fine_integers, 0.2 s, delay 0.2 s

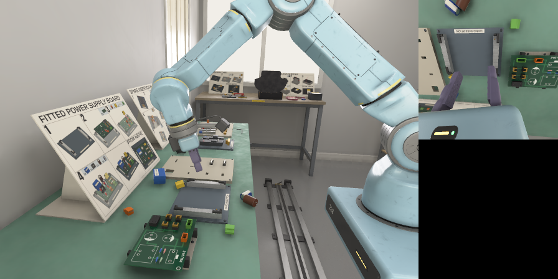R 533 -4 133, -32 -7 -95, -20 98 -1, 48. Camera 433 580 383, 12 -95 -29, -99 -13 2
53284,-374,13315,2876,-27967,557,4799

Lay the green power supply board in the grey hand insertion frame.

57493,7972,10219,777,-27329,225,4799
